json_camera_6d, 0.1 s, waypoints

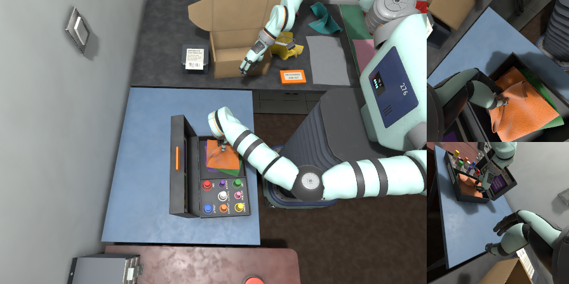R 139 -274 885, -9 43 90, -81 49 -31, 29, tips 13 19 105, 17 60 105, 4 60 105. L 36 19 869, 3 79 61, 9 61 -79, 0, tips 12 -28 105, 18 -40 105, 2 -40 106. Base. Camera 870, 2 -39 -92
{"right": {"position": [0.139, -0.274, 0.885], "rotation": [0.576, 0.757, -0.308, -0.813, 0.491, -0.314], "gripper": 0.029, "thumb": [0.013, 0.019, 0.105], "index": [0.017, 0.060, 0.105], "middle": [0.004, 0.060, 0.105]}, "left": {"position": [0.036, 0.019, 0.869], "rotation": [0.995, -0.081, 0.053, 0.092, 0.610, -0.787], "gripper": 0.000, "thumb": [0.012, -0.028, 0.105], "index": [0.018, -0.040, 0.105], "middle": [0.002, -0.040, 0.106]}, "base": [0.000, 0.000, 0.000]}

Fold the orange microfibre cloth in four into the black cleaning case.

{"right": {"position": [0.139, -0.273, 0.885], "rotation": [0.570, 0.762, -0.308, -0.817, 0.485, -0.312], "gripper": 0.029, "thumb": [0.013, 0.019, 0.105], "index": [0.017, 0.060, 0.105], "middle": [0.004, 0.061, 0.105]}, "left": {"position": [0.035, 0.014, 0.868], "rotation": [0.995, -0.080, 0.054, 0.094, 0.662, -0.744], "gripper": 0.034, "thumb": [0.012, -0.016, 0.104], "index": [0.018, -0.062, 0.105], "middle": [0.004, -0.062, 0.105]}, "base": [0.000, 0.000, 0.000]}
